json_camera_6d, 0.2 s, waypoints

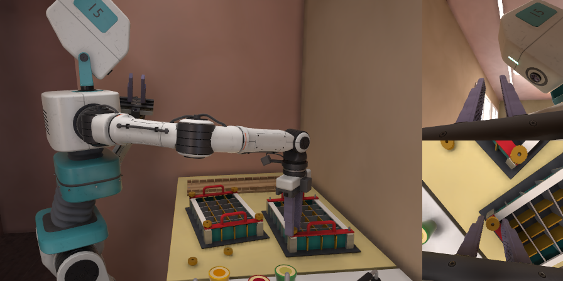R 235 254 926, 2 98 21, 63 -18 75, 35. L -260 -217 1126, 19 -60 -78, -98 -7 -18, 30. Base. Camera 1347, -3 -98 -21
{"right": {"position": [0.235, 0.254, 0.926], "rotation": [-0.773, -0.113, 0.624, 0.634, -0.176, 0.753], "gripper": 0.035}, "left": {"position": [-0.260, -0.217, 1.126], "rotation": [-0.054, -0.796, 0.603, -0.980, -0.073, -0.184], "gripper": 0.030}, "base": [0.000, 0.000, 0.000]}

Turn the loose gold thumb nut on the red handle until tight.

{"right": {"position": [0.235, 0.254, 0.925], "rotation": [-0.975, -0.021, 0.223, 0.222, -0.208, 0.953], "gripper": 0.035}, "left": {"position": [-0.260, -0.217, 1.126], "rotation": [-0.056, -0.795, 0.604, -0.981, -0.068, -0.181], "gripper": 0.030}, "base": [0.000, 0.000, 0.000]}
